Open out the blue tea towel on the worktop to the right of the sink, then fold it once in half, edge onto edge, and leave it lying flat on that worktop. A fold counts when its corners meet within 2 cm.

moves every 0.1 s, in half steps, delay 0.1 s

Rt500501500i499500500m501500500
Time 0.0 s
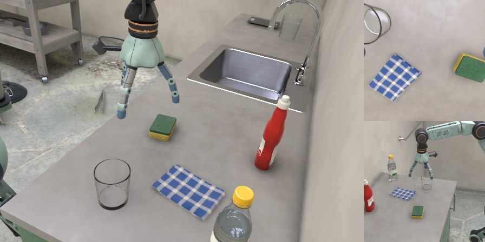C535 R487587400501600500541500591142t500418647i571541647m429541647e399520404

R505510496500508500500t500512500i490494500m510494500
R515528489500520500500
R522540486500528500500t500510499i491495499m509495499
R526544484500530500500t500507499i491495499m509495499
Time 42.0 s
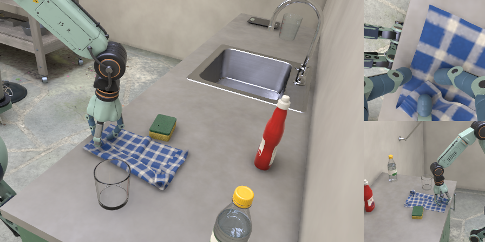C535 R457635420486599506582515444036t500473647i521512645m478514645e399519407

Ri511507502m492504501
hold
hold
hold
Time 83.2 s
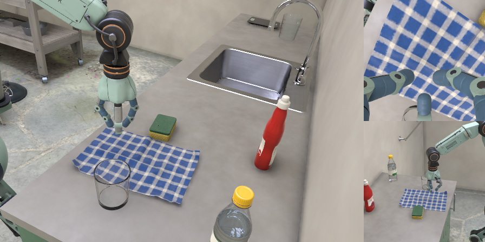C535 R469615408501600500595499467028t500477646i518511646m481511646e391516405

R424516520t500500501i501501500m500500501
R449510513501502502500t500500501i502501501
R476506506
Rt500499500
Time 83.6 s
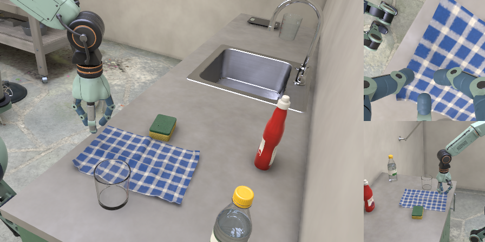C535 R454618412501600500593499464029t500477647i519511646m480511647e379511405

hold
R500500500
R500508500
R500526500
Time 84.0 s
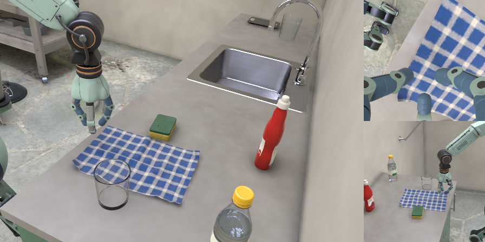C535 R454618412501600500593500464030t500477647i519511647m480511647e379511405

R501544502
R501554502
R500552500
R500542500500502500500
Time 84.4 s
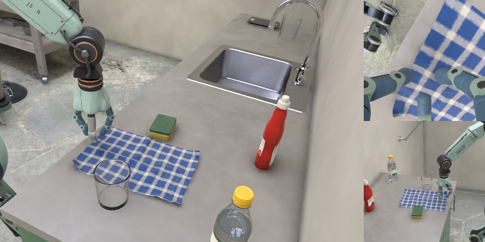C535 R454628413500600500593500464030t500477647i520511647m480511647e384513405

R500530500
R500524500
R500518500
R500508500
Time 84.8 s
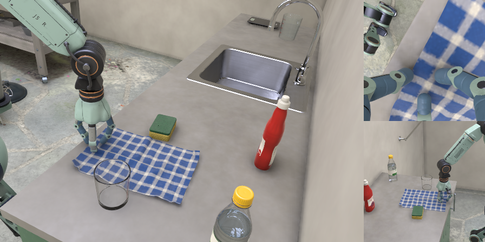C535 R454635413500600500593500464030t500477647i520511647m480511647e389514406

R500502500
hold
hold
Rt500506500i496498500m504498500
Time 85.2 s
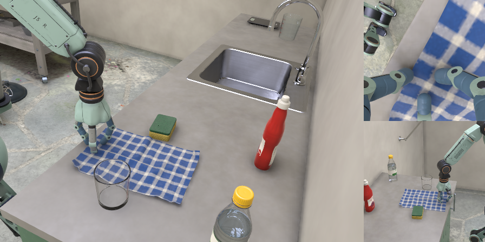C535 R454635412500600500593500464030t500477647i519511647m480511647e389515406

hold
Rt500506500i496498500m504497500
Rt500506500i496497500m504497500
Rt500506500i496498500m504498500
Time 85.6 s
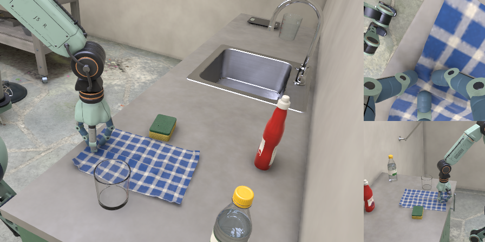C535 R454635412500600500593500464020t500483647i516509647m484509647e389515406

Rt500506500i496498500m504498500
Rt500506500i496498500m504498500
Rt500506499i496498500m504498500
Rt500506499i496497500m504498500
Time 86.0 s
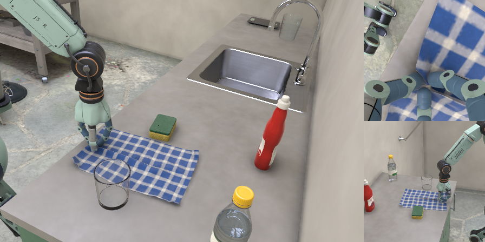C535 R454635413500600500593500464008t500491647i511507647m489506647e389515406

R500502500t500506500i496497500m504498500
Ri495497500m505497500
Rt500501499i499499499
Rt500505498i496497498m504498498
